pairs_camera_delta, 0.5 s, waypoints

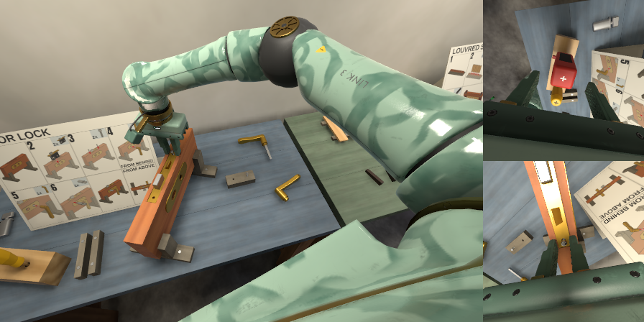R -192 -31 606, 0 61 79, -99 -14 10, 20. L -631 151 413, 0 60 80, 8 -80 60, 75. Base. Camera 674, 0 -60 -80

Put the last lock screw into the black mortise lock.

R: position x=+27 y=-30 z=-34 rotation rx=-0.5 ry=-0.2 rz=+0.0 grip=+12 | L: position x=+0 y=+0 z=+0 rotation rx=+0.0 ry=+0.1 rz=-0.1 | base forward=+0 left=+0 turn_left=+0.0
